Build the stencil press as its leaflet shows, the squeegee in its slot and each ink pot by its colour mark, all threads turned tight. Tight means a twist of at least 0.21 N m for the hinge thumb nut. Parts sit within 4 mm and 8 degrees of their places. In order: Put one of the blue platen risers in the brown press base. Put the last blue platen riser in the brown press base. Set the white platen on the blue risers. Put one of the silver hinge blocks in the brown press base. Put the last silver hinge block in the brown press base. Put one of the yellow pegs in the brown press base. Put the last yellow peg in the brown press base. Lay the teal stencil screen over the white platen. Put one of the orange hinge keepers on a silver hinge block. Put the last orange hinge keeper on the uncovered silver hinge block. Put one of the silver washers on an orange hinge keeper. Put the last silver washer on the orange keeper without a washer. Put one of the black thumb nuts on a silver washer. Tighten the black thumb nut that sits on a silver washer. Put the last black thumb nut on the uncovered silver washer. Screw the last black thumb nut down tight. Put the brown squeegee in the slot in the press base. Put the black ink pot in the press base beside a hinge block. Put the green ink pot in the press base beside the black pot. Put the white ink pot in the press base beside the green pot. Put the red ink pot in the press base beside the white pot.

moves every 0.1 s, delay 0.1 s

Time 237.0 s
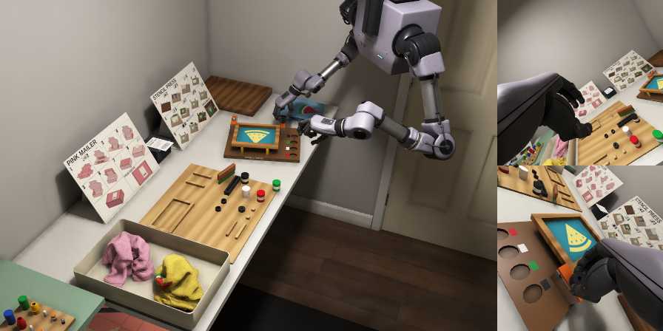C536 R550837809501600499403501474022t515528624i522564625m505565625r488543556l472540551e638745836 L559759647453584525574554460040t515481624i523426626m505426625r489460566l473462559e674761635

R500501501501549500500
R500501501501558500500
R500500501501562500500
R501500501502564500500
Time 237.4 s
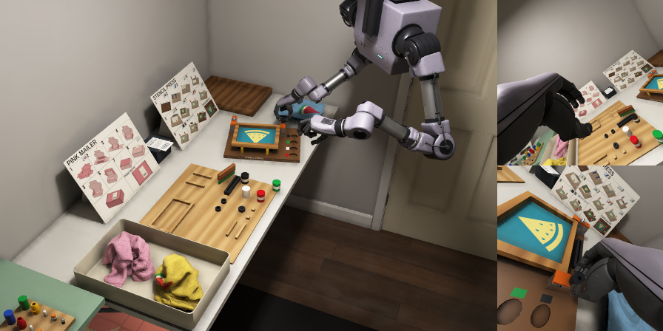C536 R549837809500600499410501544022t515528624i522564625m505565625r488543555l472540551e644754821 L559759647453584525574554460040t515481624i523426626m505426625r489460566l473462559e674761635

R501501501502563500500
R501501501501562499500
R501500501501563499500
R501500500501563498500
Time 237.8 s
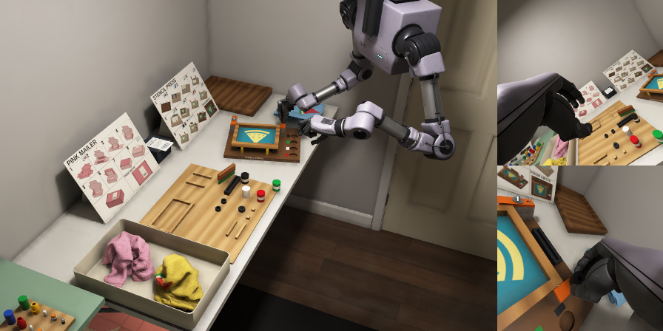C536 R549837809499600499467501594022t515528624i522564625m505565625r488543555l472540551e635766802 L559759647453584525574554460040t515481624i523426626m505426625r489460566l473462559e674761635

R501500500501562498500
R501500500500558498500
R501500499501538498500
hold
